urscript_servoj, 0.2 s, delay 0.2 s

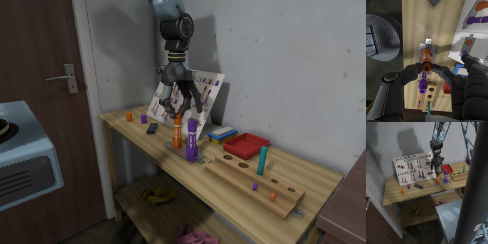R joints -12 23 -5 122 3 35 2, 590 73 951, 1 0 -100, 100 5 1, 18, tips 0 -21 175, 30 91 178, 0 20 178, -30 91 178. Torso joints 497. Camera 134 -455 1179, 63 69 -36, 74 -67 1
servoj([-0.2126, 0.3980, -0.0875, 2.1325, 0.0580, 0.6079, 0.0380])
rq_move(225)
set_thumb([0.000, -0.021, 0.175])
set_index([0.030, 0.091, 0.178])
set_middle([0.000, 0.020, 0.178])
set_ring([-0.030, 0.091, 0.178])
set_torso([0.497])

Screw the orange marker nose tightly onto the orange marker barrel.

servoj([-0.1668, 0.3460, -0.0783, 2.1251, 0.0431, 0.6660, -0.0587])
rq_move(205)
set_thumb([0.000, -0.027, 0.175])
set_index([0.030, 0.114, 0.165])
set_middle([0.000, 0.025, 0.178])
set_ring([-0.030, 0.116, 0.164])
